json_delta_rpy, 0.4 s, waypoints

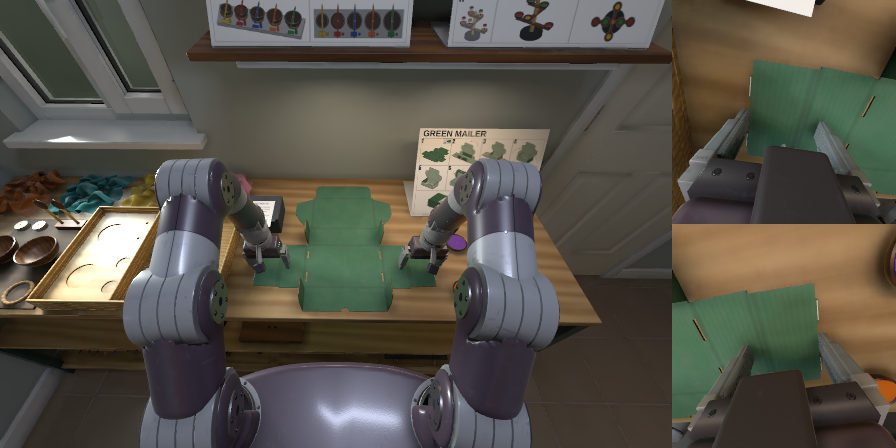R 470 -254 16, 5 5 -100, -1 -100 -6, 94. L 472 202 16, 4 -5 -100, 0 -100 5, 94. Base. Head 0 50. Camera 19 0 748, 64 0 -77, 0 -100 0

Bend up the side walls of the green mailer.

{"right": {"position": {"x": -0.8, "y": 7.0, "z": 13.1}, "rotation": {"roll": 0.6, "pitch": 0.1, "yaw": 0.0}}, "left": {"position": {"x": 0.8, "y": -6.9, "z": 13.0}, "rotation": {"roll": -0.4, "pitch": 0.0, "yaw": 0.0}}, "base": {"forward": 0.1, "left": -0.1, "turn_left": 0.0}}
